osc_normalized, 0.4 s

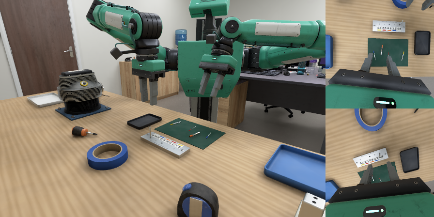R 611 -204 148, 0 0 -100, -67 -74 0, 40. L 535 -21 155, 32 -29 -90, -67 -74 0, 40. Camera 1161 -59 315, -93 -17 -33, -17 98 -2

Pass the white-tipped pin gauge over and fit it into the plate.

done
